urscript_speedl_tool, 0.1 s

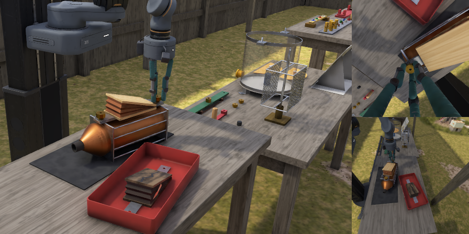R -30 495 1282, 0 100 0, -55 0 -83, 25. Base. Camera 638, 3 40 91, 100 -6 0

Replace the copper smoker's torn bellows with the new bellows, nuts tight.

speedl(in_tool([-0.011, 0.002, 0.000, 0.00, 0.01, 0.03]), a=5)
rq_move(176)
set_base([0.000, 0.000, 0.00])
